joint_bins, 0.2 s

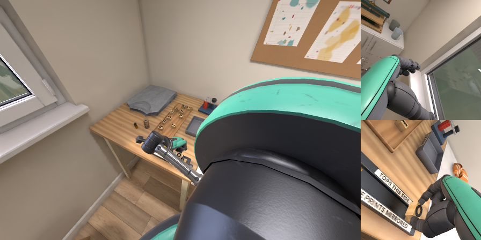R joints -12 6 -1 122 -38 -114 61, 269 -340 60, -32 -6 -95, 19 -98 0, 14, tips 15 26 124, 15 66 125, 7 45 63, -10 42 56, -22 42 51. L joints 69 97 -18 139 49 -112 154, 346 446 625, 94 24 -24, 28 -95 14, 96, tips 15 12 123, 21 -106 124, 4 -106 125, -13 -107 122, -28 -104 102. Torso joints 344. Base. Head -52 42. Camera 67 -66 607, 43 -59 -68, -79 -61 3

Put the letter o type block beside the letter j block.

129 127 128 127 127 126 128 0 128 128 128 128 128 128 128 128 128 128 128 128 128 128 128 129 130 127 128 129 130 129 255 128 128 128 128 128 128 128 128 128 128 128 128 128 128 128 128 128 128 128 128 128
